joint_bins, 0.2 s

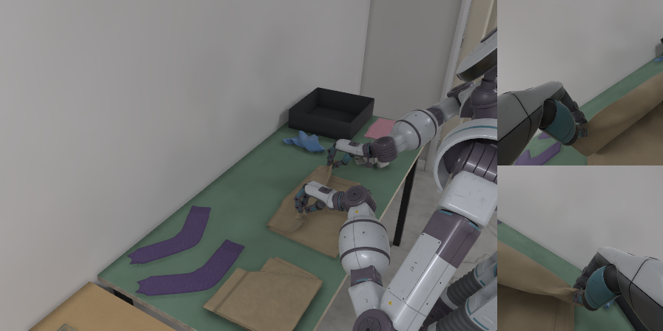R joints 63 68 -79 131 -17 -68 96, 623 -271 911, 52 -6 -85, 85 -8 53, 0, tips 22 44 154, 30 64 155, 8 64 155. L joints 32 47 -45 139 -17 -69 63, 570 121 945, 53 -5 -85, -85 7 -53, 0, tips 23 -44 154, 30 -62 155, 5 -56 152. Torso joints 502. Base. Camera 44 1294 1905, 46 -72 -52, -85 -53 -2

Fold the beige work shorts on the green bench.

122 128 121 127 99 123 143 0 128 128 128 128 128 128 128 128 128 109 130 127 127 93 143 143 0 128 128 128 128 128 128 128 128 128 128 128 128 128
